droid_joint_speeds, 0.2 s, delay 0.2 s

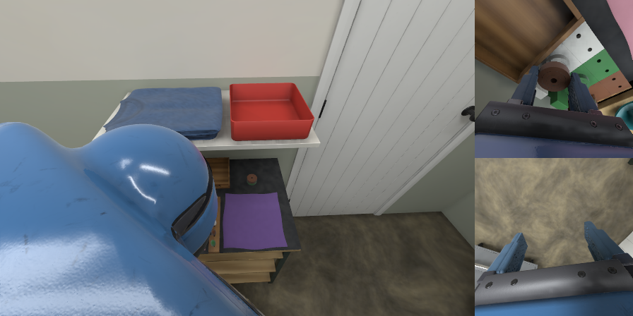R joints 22 19 83 0 -103 -22, 516 -396 -7, 0 0 -100, 0 100 0, 94. L joints 66 24 92 -4 -107 20, 276 697 87, 1 17 -98, -100 4 0, 49. Torso joints 589. Head 52 46. Camera 81 63 776, 43 55 -72, 78 -62 0

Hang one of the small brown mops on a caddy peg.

[0.00, 0.00, 0.00, 0.00, 0.00, 0.00, 0.00, 0.34, 0.21, -0.36, -0.02, 0.15, -0.05, 0.53, 0.000, 0.00, 0.00]
